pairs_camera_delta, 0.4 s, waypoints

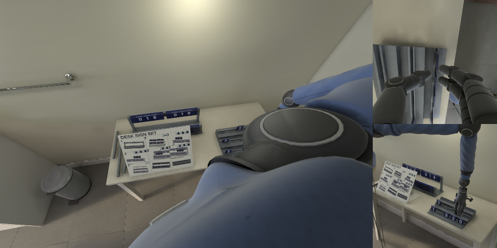R 531 113 988, 1 66 75, 17 74 -66, 16, tips 0 -20 176, 15 18 178, -15 18 178. Base. Head -41 52. Camera 954, -1 -61 -79

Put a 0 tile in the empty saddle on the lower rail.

position x=+23 y=+7 z=+8 rotation rx=+0.2 ry=+0.1 rz=-0.1 grip=-1 thumb thumb_x=+0 thumb_y=+0 thumb_z=+0 index index_x=+0 index_y=+0 index_z=+0 middle middle_x=+0 middle_y=+0 middle_z=+0 | base forward=+0 left=+0 turn_left=+0.0 | head pan=+0.2 tilt=+0.0
